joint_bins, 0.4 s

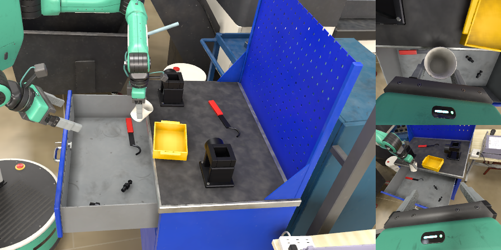R joints 55 35 -29 114 -101 83 -7, 598 -116 1149, 36 70 -62, 90 -44 2, 110. L joints 86 56 -99 108 -101 79 85, 562 300 898, 7 5 -100, 50 -86 -1, 58. Torso joints 643. Camera 1199 -717 1809, -31 72 -62, 87 48 13

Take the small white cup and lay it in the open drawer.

129 128 128 128 129 129 129 255 126 119 123 118 149 124 70 113 126
